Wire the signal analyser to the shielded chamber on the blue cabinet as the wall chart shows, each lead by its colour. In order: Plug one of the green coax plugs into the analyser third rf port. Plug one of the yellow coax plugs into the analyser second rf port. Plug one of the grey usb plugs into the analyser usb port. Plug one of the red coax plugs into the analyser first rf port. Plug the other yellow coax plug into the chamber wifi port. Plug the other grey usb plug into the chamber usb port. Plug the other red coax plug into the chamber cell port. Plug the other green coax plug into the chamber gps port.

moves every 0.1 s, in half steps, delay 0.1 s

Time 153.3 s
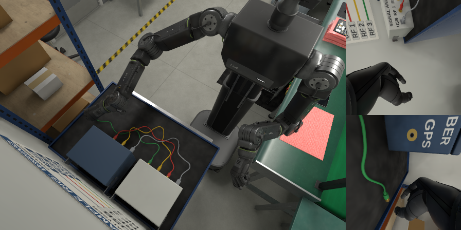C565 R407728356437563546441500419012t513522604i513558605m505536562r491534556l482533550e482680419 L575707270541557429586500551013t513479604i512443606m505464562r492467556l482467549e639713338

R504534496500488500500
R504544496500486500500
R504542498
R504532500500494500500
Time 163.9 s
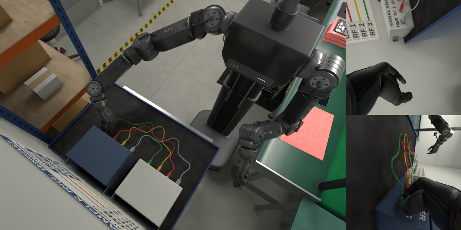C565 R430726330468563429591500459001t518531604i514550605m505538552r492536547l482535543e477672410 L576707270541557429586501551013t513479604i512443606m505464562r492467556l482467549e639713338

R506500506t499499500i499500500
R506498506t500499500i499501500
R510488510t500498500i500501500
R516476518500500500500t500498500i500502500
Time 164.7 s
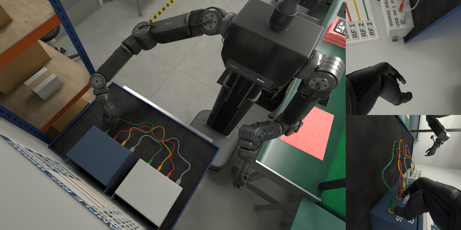C565 R435717339467563430591501458019t515518604i513562605m505537557r492534550l482534546e477666428 L575707270541557429586500551013t513479604i512443606m505464562r492467556l482467549e639713338

R555434575i499501500m500500505l500500503e509432600
R553436573t499499500r500501503e515426592
R549444566r500500502e511418570
R543452554l500500501
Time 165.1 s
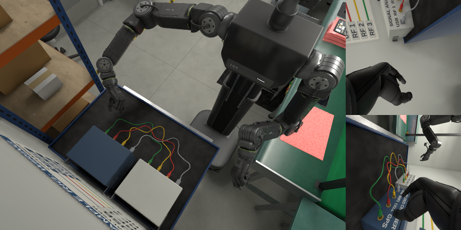C565 R444706352467563430591500458022t513516605i512563605m505537562r492534554l482534549e479652445 L575707270541557429586501551013t513479604i512443606m505464562r492467556l482467549e639713338

R536462536500496498500r500500501l501499501
R524472528r500500501l501499501e500424510 Le500500500
R514484520e500456504
R506490514500500500500e502480506 Le498502498
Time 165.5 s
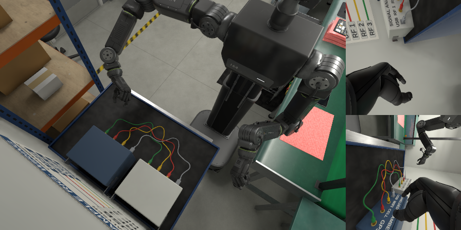C565 R448701357468563429591500459022t513516605i512563605m505537562r492534555l482533550e479637449 L575707269541557429586500551013t513479604i512443606m505464562r492467556l482467549e639713338

hold
hold
hold
hold
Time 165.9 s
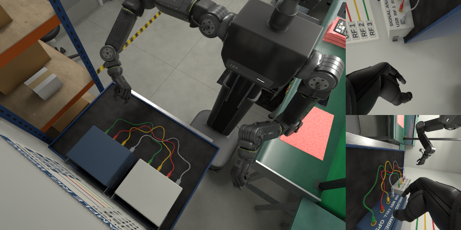C565 R448701358468563429591500459022t513516605i512563605m505537562r492534555l482533550e479637449 L575707270541557429586501551013t513479604i512443606m505464562r492467556l482467549e639713338

hold
hold
hold
hold
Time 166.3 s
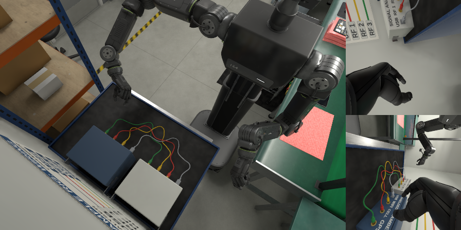C565 R448701358468563429591500459022t513516605i512563605m505537562r492534555l482533550e479637449 L575707270541557429586500551013t513479604i512443606m505464562r492467556l482467549e639713338

hold
hold
hold
hold
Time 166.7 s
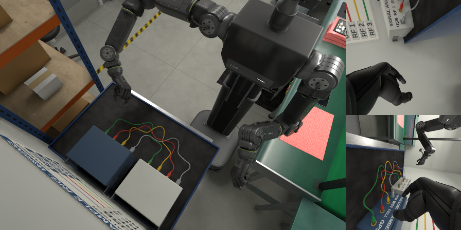C565 R448701358468563429591500459022t513516605i512563605m505537562r492534555l482533550e479637449 L575707270541557429586500551013t513479604i512443606m505464562r492467556l482467549e639713338

done
